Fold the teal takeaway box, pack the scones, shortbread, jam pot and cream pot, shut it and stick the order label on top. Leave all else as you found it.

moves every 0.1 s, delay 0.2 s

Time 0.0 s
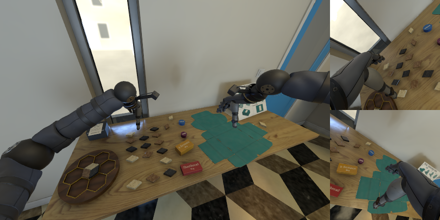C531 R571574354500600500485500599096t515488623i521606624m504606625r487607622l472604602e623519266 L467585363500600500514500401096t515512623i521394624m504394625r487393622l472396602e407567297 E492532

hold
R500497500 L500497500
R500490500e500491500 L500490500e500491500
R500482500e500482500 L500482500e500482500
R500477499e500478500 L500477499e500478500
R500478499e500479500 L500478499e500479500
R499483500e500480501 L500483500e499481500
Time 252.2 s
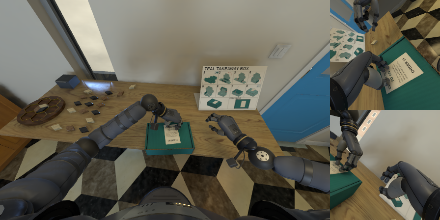C549 R556613327469571564469429564017t515530624i524562625m506562625r490540566l479539560e639565238 L511630330502600505400502494023t510472624i524434626m506436625r490460566l479461560e422607292 E500549

Lt516501500i500502499
Lt516501500
Lt516501500
Lt516501500
R501499498
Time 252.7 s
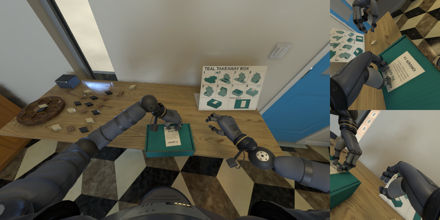C549 R556613327469571564469429564017t515530624i524562625m506562625r490540566l479539560e639565238 L511630330502600505400502494021t514471625i524436625m506436625r490460566l479461560e421608291 E500549

R501499498 Lt513501500
L499510497498500500500
R500500500
Lt504502500
Lt501502501
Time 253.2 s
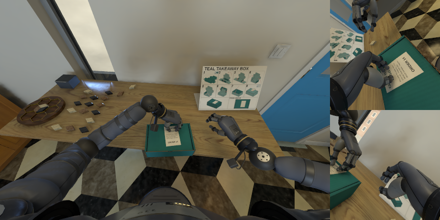C549 R556613326469571564469429563017t515530624i524562625m506562625r490540566l479539560e639563238 L511630329501600503400502494020t524470624i524436625m506436625r490460566l479461560e422608292 E500549

Rt500491500i500510500m500510500 L499501498t502513501i500491501m500490501
Rt500482500i500518500m500518500 L499487499t499524500i500482500m500482500
Rt500481500i500520500m500520500 L491473502500499499500t497528499i500482500m500482500
Rt500487500 L476467503501497499500t491511500
L460471503501495500500t492500500m500496500
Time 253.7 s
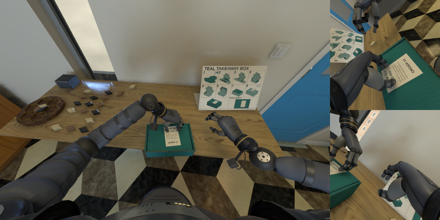C549 R556613326469571564469429564042t515518624i524576625m506576625r490540566l479539560e639563238 L511626328501600503400502494050t525487625i524423626m506422625r490460566l479461560e421607292 E500549

Rm500501500 L448479504501494501500t494495500
L443484506502494501500
L442485506502494501500
L442485506501494501500
L442485506501494502500
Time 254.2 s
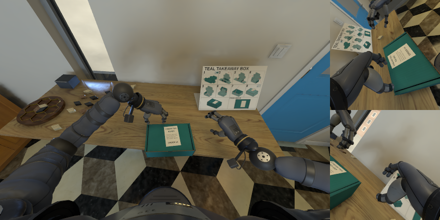C549 R556613326469571564469429564060t515509624i524584625m506584625r490540566l479539560e639563238 L486613331501600506401502484061t515491624i524416625m506416625r490460566l479461560e405600289 E500549

L447487506501494502500
L457490505501495501500
L472493503501497501500
L488497502
hold
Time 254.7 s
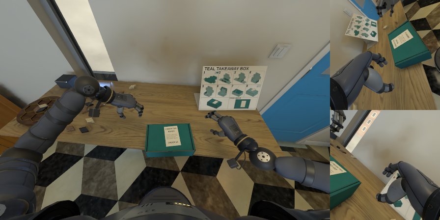C549 R556613326469571564469429564060t515509624i524584625m506584625r490540566l479539560e639563238 L458606334498600508404500473061t515491624i524416625m506416625r490460566l479461560e386592277 E500549

hold
hold
hold
R497508484502497501500t500506500i500495500m500496500 Lt500496500i500504500m500504500
R494516468503494502500t500513500i500488500m500488500 Lt500488500i500512500m500512500
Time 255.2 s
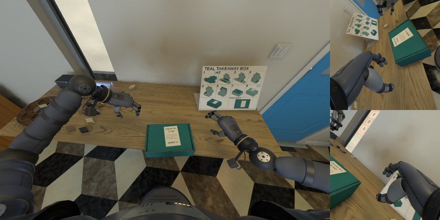C549 R556613326469571564469429564060t515509624i524584625m506584625r490540566l479539560e639563238 L456606334497600508404500473061t515491624i524416625m506416625r490460566l479461560e384591275 E500549

R491521455505492503500t500513500i500488500m500488500 Lt500488500i500512500m500512500
R489524448506490504500t500511500i500488500m500488500 Lt500489500i500512500m500512500
R485527446506489504500t500509500i500490500 Lt500490500i500505500
R479527449505490504500t500507500i500495500m500495500 Lt500492500i500505500m500505500
R468527458504492503500t500502500i500497500m500496500 Lt500497500i500505500m500504500
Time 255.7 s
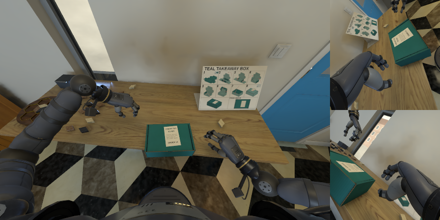C549 R552623305457564564465423553031t515524624i524569625m506569625r490540566l479539560e639562236 L456606334497600508404500473033t515478624i524430625m506430625r490460566l479461560e384591276 E500549

R457527470503493502500t500499500m500499500 Li500502500m500501500
R447524484502496501500t501504499i499496499m500498499r500500499l500501499 Lt500494498i499504499m500504499r500500499l500500499
R442520495t500502500i500499500m500499500r499500500l500501500 Lt500497499i499502499m500501499
R441518501500499500500t500503500i500499500m500498500 Lt501492498i499504499m500504499r500500498l500500498
R444517503t501507498i500497499m500496499r500501498l500500498 L502500501t501489497i499506499m500505498r500500497l501500497
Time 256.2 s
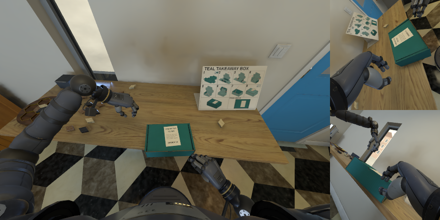C549 R529636288447557563463418544020t515529624i523563625m506565625r490540566l479539559e631587224 L456606334497600508404500473019t515470624i523436625m506436625r490460566l479461559e384591276 E500549

R457512506t500499500i500501500m500500501r501500500l500499500 L516502507499501499500t501488496i500506498m500506498r500500497
R473508509m500501501r500500501 L531504515498502499500t499507502i501496501m500497501r500500502l500500502
R488504515 L544505523498503499500i501494502r500500502l500500502
R498501519 L553506527498504499500m500495502r500500502
R501500520 L556507527498504499500r500500501l500500501
